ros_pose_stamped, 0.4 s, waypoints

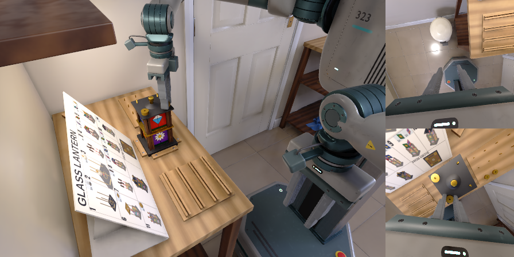R 520 -337 193, 0 0 -100, -60 -80 0, 22. L 406 140 178, 0 0 -100, 6 -100 0, 46. Base. Camera 719 265 630, -33 -67 -66, -90 45 -1
right_pose: {position: {x: 0.5202, y: -0.3366, z: 0.1928}, orientation: {x: 0.948, y: -0.318, z: 0.001, w: 0.002}}
right_gripper: {position: 0.0222}
left_pose: {position: {x: 0.4065, y: 0.1403, z: 0.1780}, orientation: {x: -0.999, y: -0.032, z: 0.001, w: 0.002}}
left_gripper: {position: 0.0455}
base: {forward: 0.0000, left: 0.0000, turn_left: 0.000}

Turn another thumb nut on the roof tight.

right_pose: {position: {x: 0.5199, y: -0.3355, z: 0.1917}, orientation: {x: 0.667, y: -0.745, z: -0.001, w: 0.001}}
right_gripper: {position: 0.0142}
left_pose: {position: {x: 0.4065, y: 0.1404, z: 0.1782}, orientation: {x: -0.999, y: -0.032, z: 0.001, w: 0.002}}
base: {forward: -0.0001, left: 0.0001, turn_left: 0.000}
